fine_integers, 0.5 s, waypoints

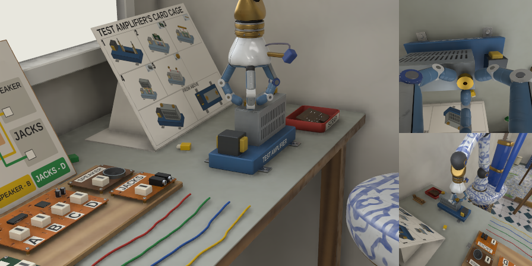R 451 129 112, -1 0 -100, 25 97 0, 33, tips 0 -25 132, 21 12 132, -21 13 132. Camera -462 1105 503, 70 -64 -32, -68 -73 -2
45094,12858,11190,-3988,-31113,38,3327,0,-2456,13225,2139,1189,13206,-2132,1281,13207

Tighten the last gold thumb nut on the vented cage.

45006,12773,11255,14374,-27907,48,3305,0,-2449,13225,2130,1180,13213,-2116,1276,13208
